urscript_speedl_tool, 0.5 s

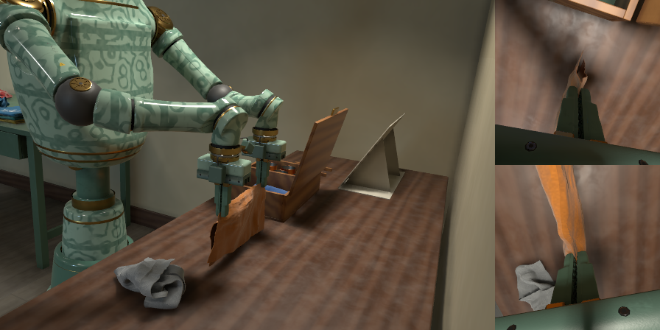R -33 367 894, 1 100 0, 93 -1 -38, 2. L 64 369 1119, 1 100 -1, 92 -2 -40, 2. Base. Camera 516, 2 28 96, 100 -7 0

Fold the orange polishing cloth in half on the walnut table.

speedl(in_tool([0.002, -0.070, 0.061, -0.14, -0.01, 0.00]), a=5) # right
rq_move(255) # right
speedl(in_tool([0.002, -0.068, 0.060, -0.15, 0.00, 0.00]), a=5) # left
rq_move(255) # left
set_base([0.000, 0.000, 0.000])
